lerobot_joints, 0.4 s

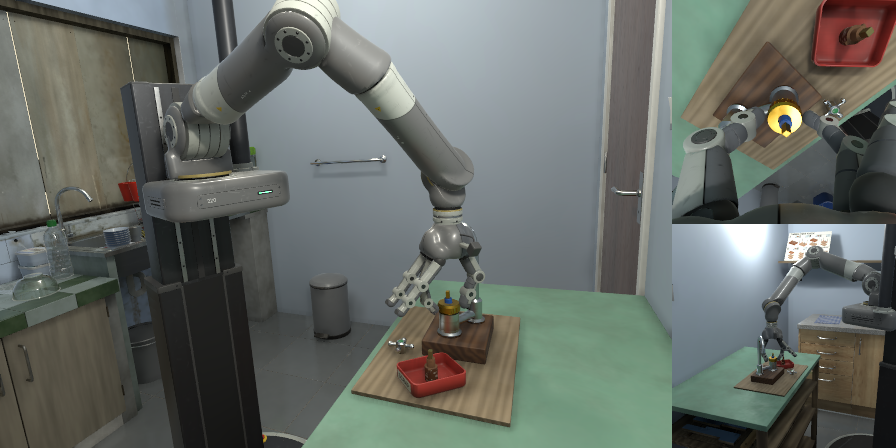R joints -3 66 49 103 -84 56 -171, 467 340 117, 0 -1 -100, -42 -91 1, 49, tips 0 -37 176, 30 124 158, 0 35 178, -30 121 161. Torso joints 893. Base. Camera 980 -363 473, -77 61 -20, 63 77 -8
{"j1.pos": -2.5, "j2.pos": 66.2, "j3.pos": 48.7, "j4.pos": 103.0, "j5.pos": -84.2, "j6.pos": 55.8, "j7.pos": -171.4, "grip.pos": 32, "thumb_x.pos": 0.0, "thumb_y.pos": -37.4, "thumb_z.pos": 176.1, "index_x.pos": 30.3, "index_y.pos": 123.6, "index_z.pos": 158.0, "middle_x.pos": 0.0, "middle_y.pos": 35.1, "middle_z.pos": 178.3, "ring_x.pos": -30.3, "ring_y.pos": 120.7, "ring_z.pos": 160.5, "t1.pos": 893.1, "forward.pos": 0.0, "left.pos": 0.0, "turn_left.pos": 0.0}

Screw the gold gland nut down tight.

{"j1.pos": -2.5, "j2.pos": 66.1, "j3.pos": 48.6, "j4.pos": 103.1, "j5.pos": -84.1, "j6.pos": 55.7, "j7.pos": -171.0, "grip.pos": 31, "thumb_x.pos": 0.0, "thumb_y.pos": -35.0, "thumb_z.pos": 176.1, "index_x.pos": 30.3, "index_y.pos": 125.3, "index_z.pos": 156.3, "middle_x.pos": 0.0, "middle_y.pos": 32.8, "middle_z.pos": 178.3, "ring_x.pos": -30.3, "ring_y.pos": 125.9, "ring_z.pos": 156.4, "t1.pos": 893.1, "forward.pos": 0.0, "left.pos": 0.0, "turn_left.pos": 0.0}
